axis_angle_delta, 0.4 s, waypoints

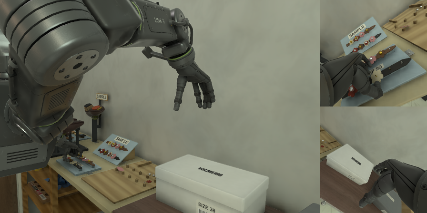R 372 -371 419, 0 0 -100, 100 0 0, 81, tips 13 -10 103, 18 89 104, 3 90 105, -11 90 102, -24 88 86. L 407 425 41, 3 -15 -99, -100 -8 -2, 28, tips 13 -11 91, 13 -68 92, 5 -37 62, -8 -34 55, -17 -33 49. Base. Camera -104 -767 494, 68 72 -13, 73 -68 2

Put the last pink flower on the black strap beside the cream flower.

right position: 0.1 0.0 0.0; rotation: 1.00 -0.09 -0.01 0.1
left position: 9.5 -12.1 2.4; rotation: 0.66 0.31 0.68 25.1; gripper: 2.9; thumb: 0.0 0.0 0.0; index: 0.0 0.0 -0.1; middle: 0.0 0.0 -0.1; ring: 0.0 0.0 0.0; little: 0.0 0.0 0.1
base: 0.0 0.0 0.0
